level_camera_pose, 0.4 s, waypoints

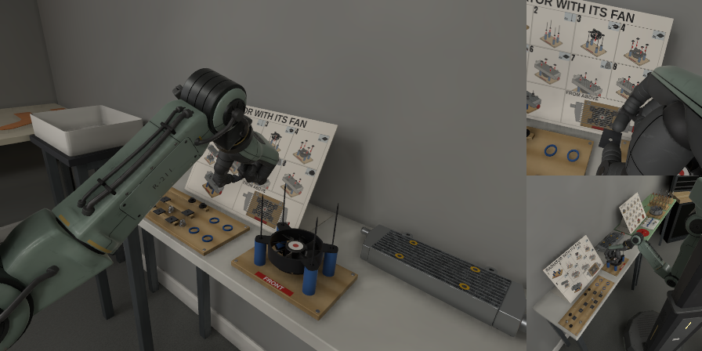R -46 279 622, -28 90 34, 75 -2 66, 8, tips 23 37 129, 24 74 130, 8 53 79, -14 51 70. Base. Camera 445, 1 39 92, 100 -4 0
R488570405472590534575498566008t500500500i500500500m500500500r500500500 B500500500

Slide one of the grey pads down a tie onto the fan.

R506568393471590533574499567000t500504499i501496498m500500501r500500499
